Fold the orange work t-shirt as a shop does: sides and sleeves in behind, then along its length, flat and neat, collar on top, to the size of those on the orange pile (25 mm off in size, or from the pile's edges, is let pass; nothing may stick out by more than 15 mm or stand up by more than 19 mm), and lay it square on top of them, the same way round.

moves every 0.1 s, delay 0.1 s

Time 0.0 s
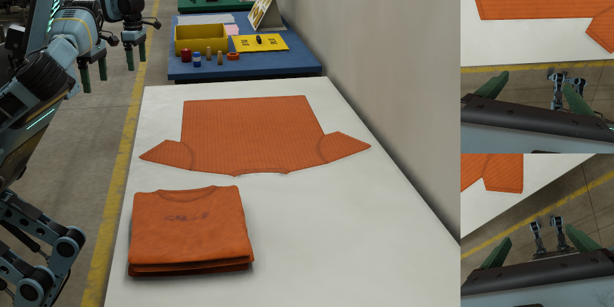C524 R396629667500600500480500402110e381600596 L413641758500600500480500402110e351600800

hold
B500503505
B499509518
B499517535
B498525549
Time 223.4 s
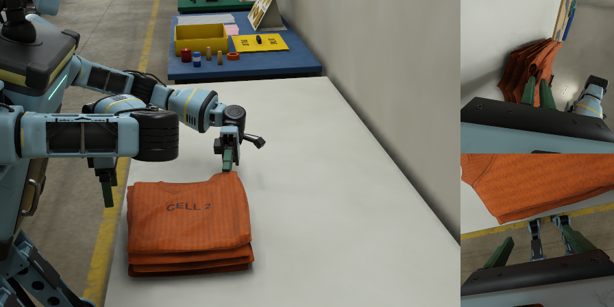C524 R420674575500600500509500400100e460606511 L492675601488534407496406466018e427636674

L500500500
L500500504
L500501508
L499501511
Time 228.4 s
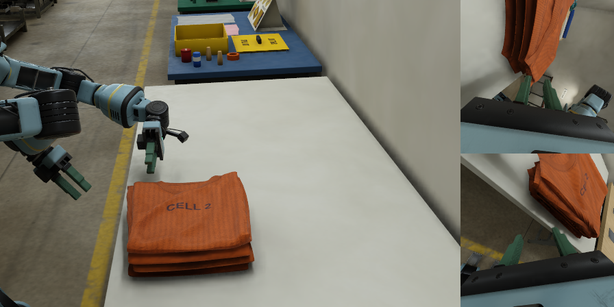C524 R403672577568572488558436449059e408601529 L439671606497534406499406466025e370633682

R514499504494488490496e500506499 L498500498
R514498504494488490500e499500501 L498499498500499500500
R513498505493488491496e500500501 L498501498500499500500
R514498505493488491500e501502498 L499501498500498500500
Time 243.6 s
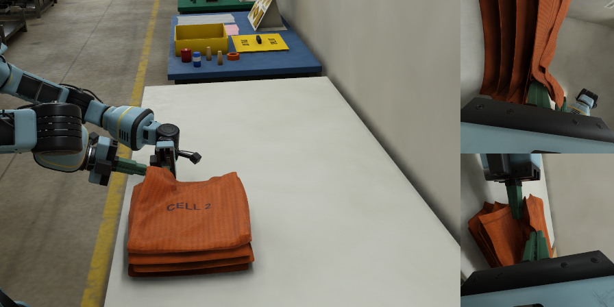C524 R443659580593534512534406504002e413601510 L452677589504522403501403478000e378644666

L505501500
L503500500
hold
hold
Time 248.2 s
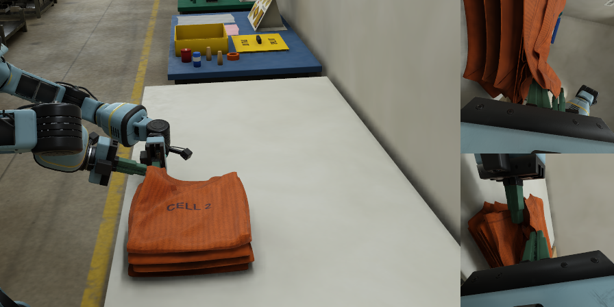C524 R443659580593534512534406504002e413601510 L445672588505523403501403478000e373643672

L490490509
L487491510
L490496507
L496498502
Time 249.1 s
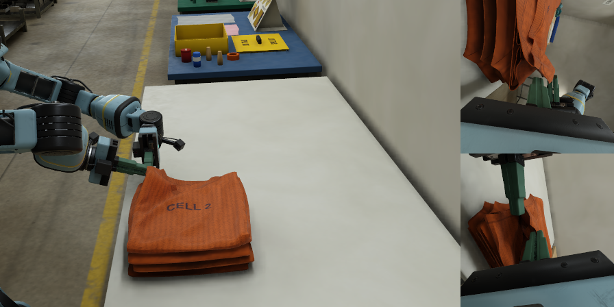C524 R443659580593534512534406504002e413601510 L440668592505522403501403478000e369640678

L502498512500500500535
L502497515
L502497515500500500540
L502497514500500500539
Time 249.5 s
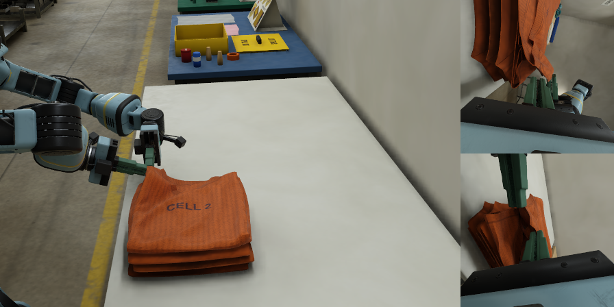C524 R443659580593534512534406504002e413601510 L441667596505522403501403478013e368639679

L502497514500500500540
L502497514500500500528
L502497513
L501498508
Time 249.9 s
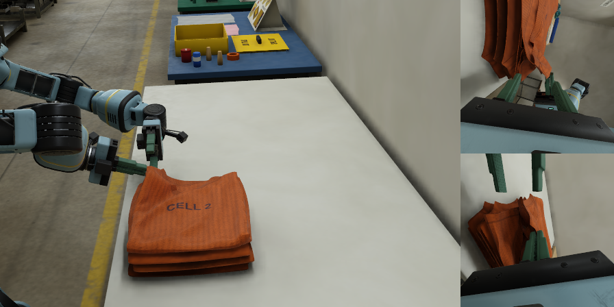C524 R443659580593534512534406504002e413601510 L442666602505522403502403478070e368638680

L500500503
hold
hold
R499502501
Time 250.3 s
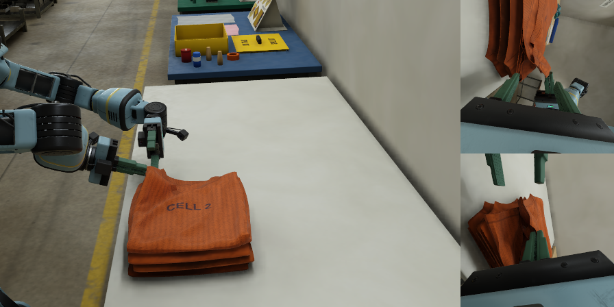C524 R443659580593534512534406504002e413601510 L442665605505522403502403478070e367637681

R498504502
R497505502
R496506503
R496507503
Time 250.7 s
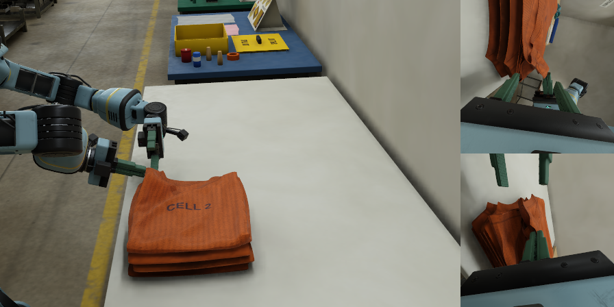C524 R442660581593534512534406504002e413603511 L442665605505522403502403478070e367637681

R495507503
R494507504
R494508504
R494508504
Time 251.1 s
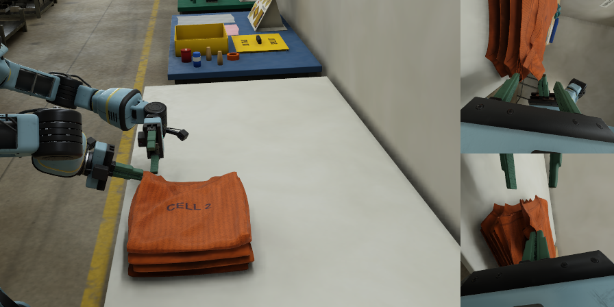C524 R440663582593534512533406504002e412605514 L442665604505522403502403478070e367637681

R493508504
R493508503
R493507502
R493507502
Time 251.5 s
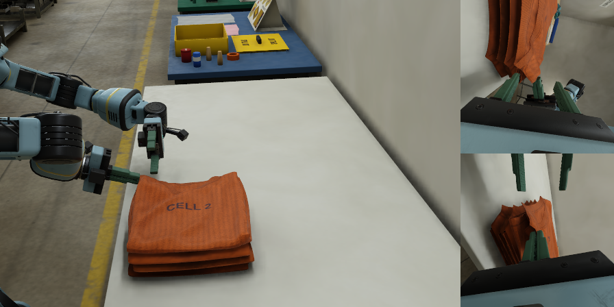C524 R437667584593534512533406504002e411609516 L442665605505522403502403478070e367637681

R493507501e498503505
R494506501
R494505501
R494505501
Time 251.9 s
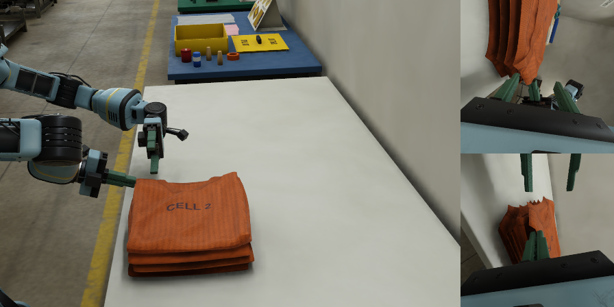C524 R434670585593534512533406504002e410611518 L442665604505522403502403478070e367637681

R496504500
R498502500
hold
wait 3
R501503500
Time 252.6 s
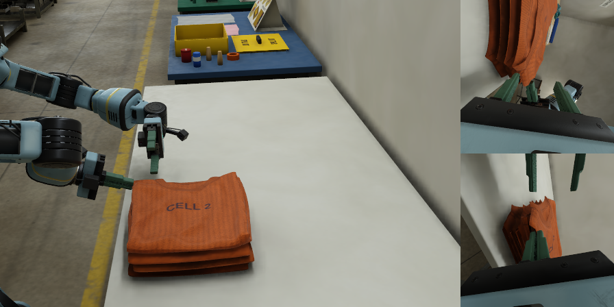C524 R433671585593534512533406504002e410612519 L442665605505522403502403478070e367637681

R501504500500500500514
R500502500
R497498500500500500519 L501499501
R491497498 L504497506
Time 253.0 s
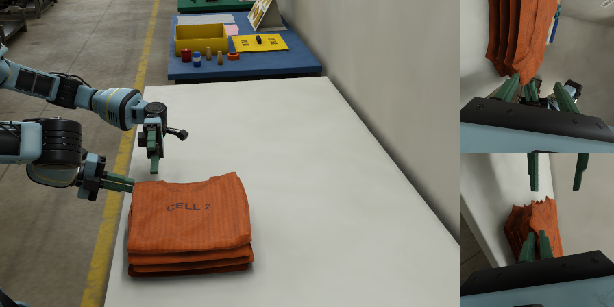C524 R433672585593534512533406504016e410613519 L442665605505522403502403478070e367637681

R485498496500500500507 L508494511
R482499495 L510492513
R481498494500500500508e499500503 L511492514
R481494492 L511493514
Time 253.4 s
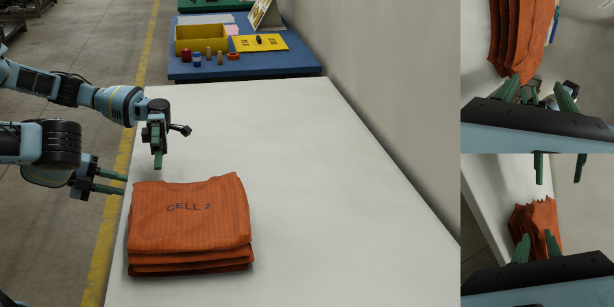C524 R427671583593534512534406504029e409614519 L445663608505522403502403478070e369636680

R481490489500500500507 L511493514
R482489488 L510493513e509492498
R483490488 L510493512e509492498
R489494493 L506496508
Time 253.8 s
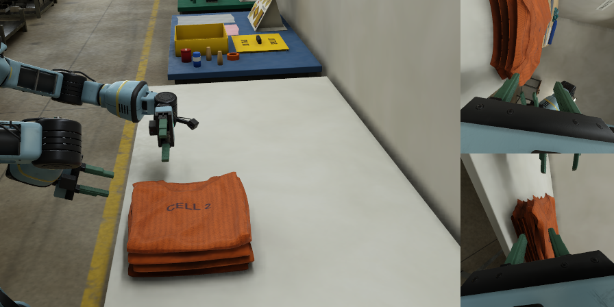C524 R419667579593534513534406504044e409613519 L450660614505522403502402478070e372634679

hold
R500500500
hold
R500500499501501500500 L501499499
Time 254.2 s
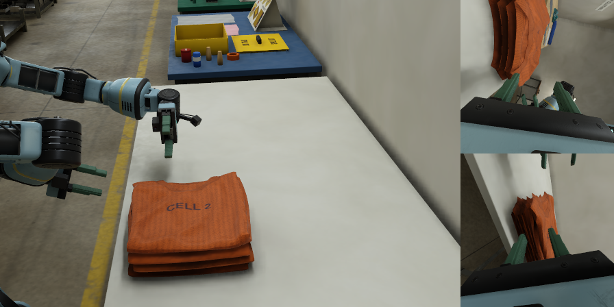C524 R416666578593534513534406504044e410613519 L452659616505522403502403478070e374633679

R499498496503505503500 L502494495504500500500
R497497492505509507503e502499497 L502488490508500500497
R495496490506510509500e502488502 L503485488511500501500
R495496490506511509500e502484504 L503485488511500501500
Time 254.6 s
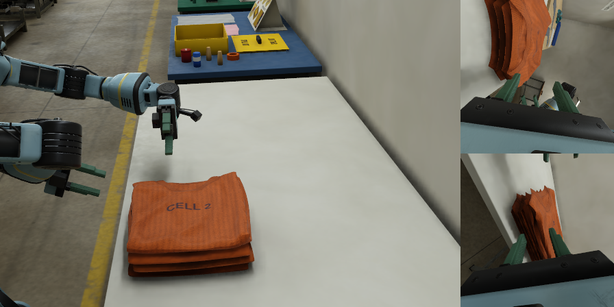C524 R415665575592540506540408496047e410613518 L452656613505530405502405470067e374630680

R495496490506511508500e501487502 L503485488510500501500
R495497490506511509500e502490498 L503488488510500501500
R495497490506511509500e502492496 L503489488511500501500
R495497490506511509500e503495494 L503492488511501501497
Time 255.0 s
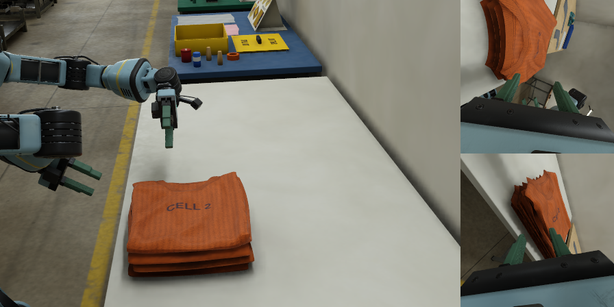C524 R412663571586551497549415480047e411607519 L454650608505545411503410455067e377624681

R495496490506511508500e503496493 L503495488510500501500
R495496491506511508503e503497492 L503499488510500501500
R495496491507511508500e503494492 L503499488511500500500
R495497491507511509500e503490492 L503501488511500501500
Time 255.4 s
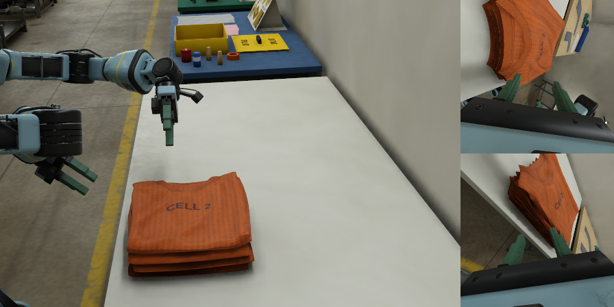C524 R410662567578561489554424464050e412605516 L455648603504558419503419442064e382618679

R495497491506511509500e503488493 L503502488510500501500
R494496491506511509500e503487492 L504502489510500501500
R493496491506511509500e503488491 L503503488511500501500
R494495491506511508503e503486491 L503501489511500501500
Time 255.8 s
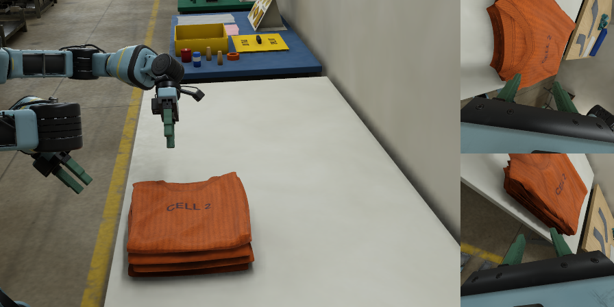C524 R407660563567572484556436447050e413601513 L456649598503570429504429430064e387614676

R494496491506511508500e502485490 L503502489510500501500
R494496492506510509500e502485489 L504502489510500501500
R494496492506510509500e502484487 L504500488511500501500
R494497492506511509500e502485487 L502503488511499501500
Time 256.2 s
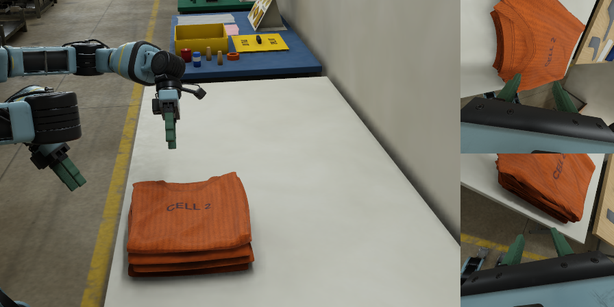C524 R404659560555581481553448433053e414594508 L458650593502581441504441420064e392609670

R494495492506511508500e501483486 L503499489510499500500
R493497492506511509503e501485485 L503503490510500501500
R494495492506511509500e501491482 L504501489511500501500
R494496492506511509500 L503502489511500501497
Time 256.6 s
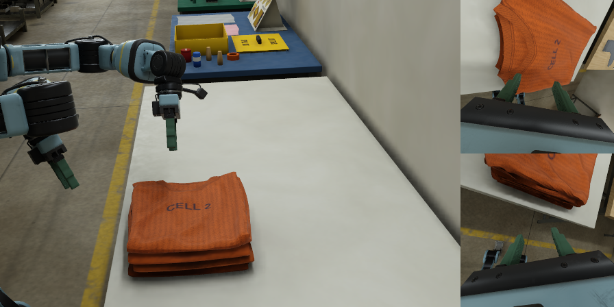C524 R401657556541589482547462420056e414588502 L459650589502589454505454411064e397605664

R494495492507511509500 L504499488510500501500
R493496492507511509500 L502502489510500501500
R494495493506511508500 L503501489511500501500
R494495493506510508500 L503501489511500501500
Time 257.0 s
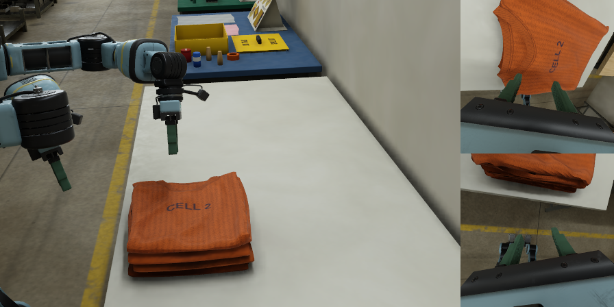C524 R399655553527595486537476410056e414589493 L460650584502595469506469405061e402601655

R494495493506511509500 L504501489511500501500
R493495493506511509503 L503501489510500501500
R493495493506511508500 L503501489510500501500
R494495493506511508500 L503500490510500501500
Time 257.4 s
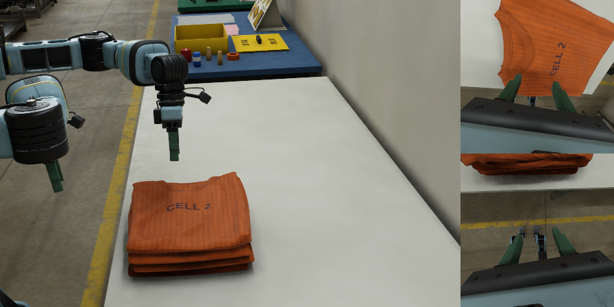C524 R396653550513599492524489403059e414591484 L462651579500599484506484401061e406597644

R494495494506511509500 L503501490511500501500
R494495494506509508500 L503500490510500500500
R496497496504506505500 L502500493506500500500
hold
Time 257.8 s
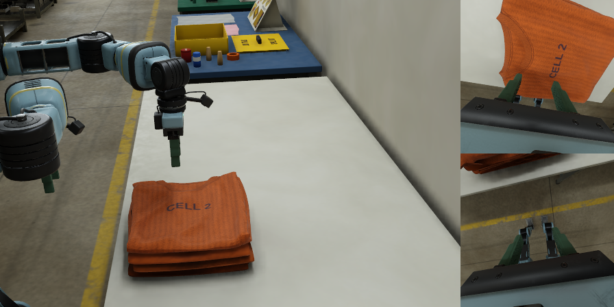C524 R393650547501600500510500400059e412594474 L463651575500600499506499400061e409595632

hold
L500500501500500500500
B501500500
B508498500
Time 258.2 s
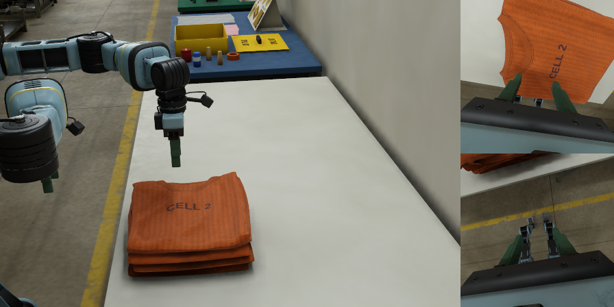C524 R393650548501600500509500400059e412594473 L463651575500600500506500400061e409594630

B520494500
B534489500
B546485500
B553483500
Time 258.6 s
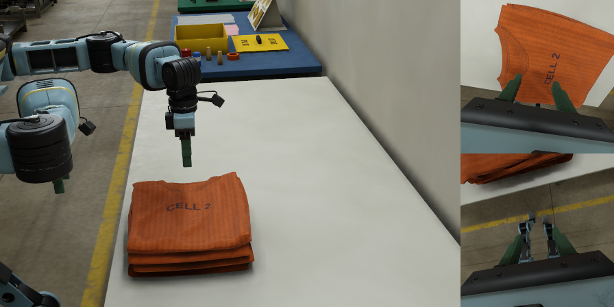C524 R403650545501600500509500400059e420594471 L473650572500600499506499400061e417594628

B556482500
B554483501
L499500500 B548485501
B539488500
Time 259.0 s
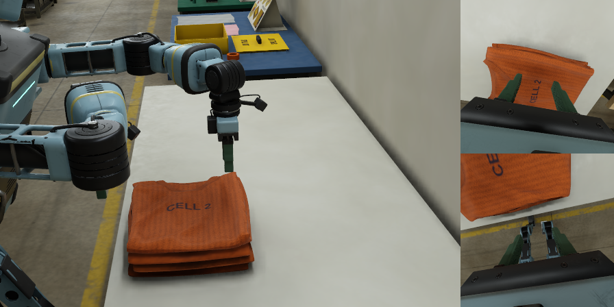C524 R428650538501600500509500400059e444594465 L498651566500600500507500400061e440594622

B527492500
B512496500
hold
hold
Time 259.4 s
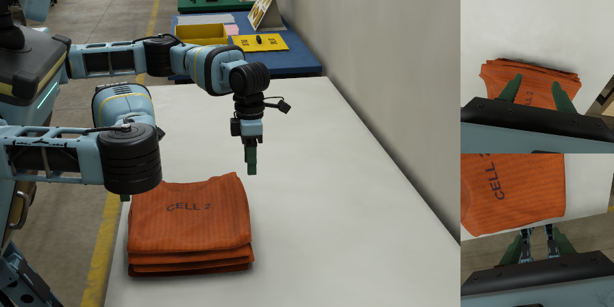C524 R438651536500600500509500400059e456594461 L508651563499600500507500400061e453595619

hold
hold
hold
hold
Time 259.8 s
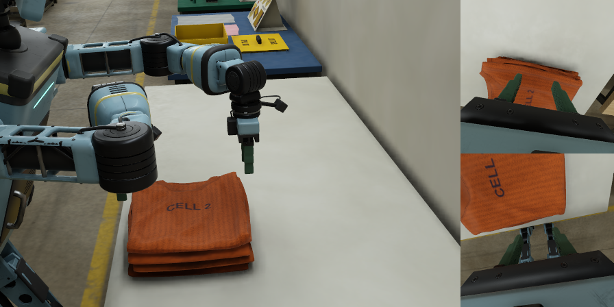C524 R437650536501600500509500400059e456594461 L507651563500600500507500400061e452595619

hold
hold
hold
R502504498500500500495 L499504491500500500494
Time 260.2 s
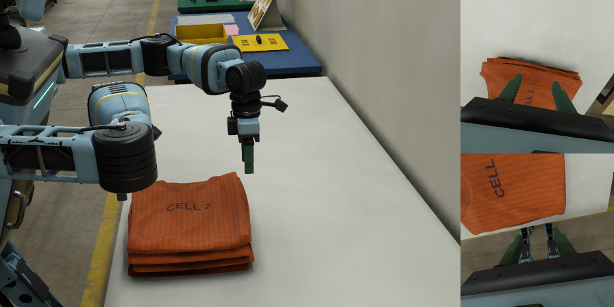C524 R437650536501600500509500400059e456594461 L507651563500600500507500400061e453595619

R502508496500500500487 L498508482500500500486
R503510495 L497511475
R503511495500501500491 L498512473500501500490
R504513494 L497514471
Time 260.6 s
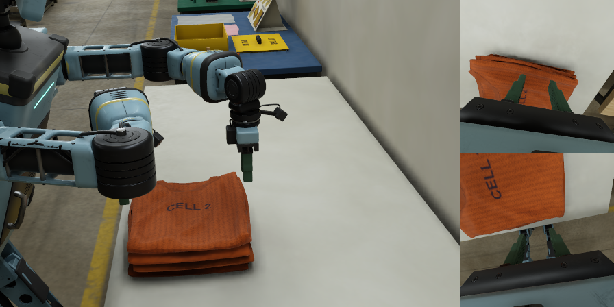C524 R438654534501600500509500400040e455596460 L506654555500600500506500400040e453596614

R504515494500500500489 L497515471500500500490
R504516494500500500500 L497516472500500500500
R503516495500501500489 L498517474500501500489
R503516496 L498518479
